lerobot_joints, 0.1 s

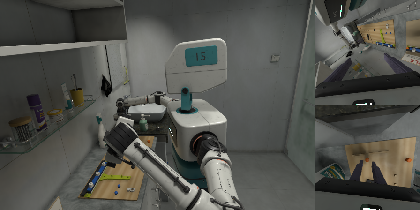R joints 76 81 -79 79 -92 87 117, 417 -577 71, 0 0 -100, -87 49 0, 34. L joints 104 77 -68 111 144 -71 27, 381 171 423, 16 -86 -48, 39 50 -77, 128. Torso joints 382. Base. Camera 296 804 765, -11 -94 -33, -99 13 -7
{"right_j1.pos": 76.5, "right_j2.pos": 80.8, "right_j3.pos": -78.8, "right_j4.pos": 78.7, "right_j5.pos": -91.8, "right_j6.pos": 87.4, "right_j7.pos": 117.0, "right_grip.pos": 26, "left_j1.pos": 103.7, "left_j2.pos": 77.0, "left_j3.pos": -67.6, "left_j4.pos": 110.9, "left_j5.pos": 144.1, "left_j6.pos": -71.4, "left_j7.pos": 26.6, "left_grip.pos": 100, "t1.pos": 382.0, "forward.pos": 0.0, "left.pos": 0.0, "turn_left.pos": 0.0}

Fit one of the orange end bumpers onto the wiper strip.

{"right_j1.pos": 76.0, "right_j2.pos": 80.6, "right_j3.pos": -79.0, "right_j4.pos": 78.3, "right_j5.pos": -91.8, "right_j6.pos": 86.8, "right_j7.pos": 116.9, "right_grip.pos": 26, "left_j1.pos": 103.7, "left_j2.pos": 77.0, "left_j3.pos": -67.6, "left_j4.pos": 110.9, "left_j5.pos": 144.1, "left_j6.pos": -71.3, "left_j7.pos": 26.6, "left_grip.pos": 100, "t1.pos": 381.9, "forward.pos": 0.0, "left.pos": -0.1, "turn_left.pos": 0.0}
